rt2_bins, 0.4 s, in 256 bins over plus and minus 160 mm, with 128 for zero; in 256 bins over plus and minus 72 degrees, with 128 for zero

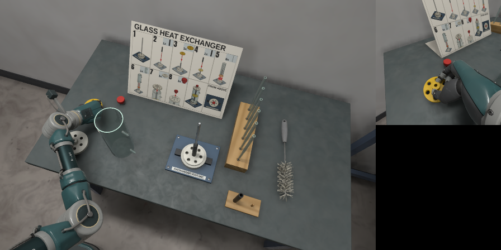R 701 -51 38, 50 41 -77, 64 -77 1, 8, tips 15 30 124, 15 62 125, 7 44 65, -10 40 58, -21 40 52. Base. Camera 289 -538 918, 45 9 -89, 28 -96 4

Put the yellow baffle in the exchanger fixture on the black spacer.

0 140 107 173 128 128 119 255 128 128 128 128 128 128 128 128 127 127 129 127 128 129 127 128 128 128
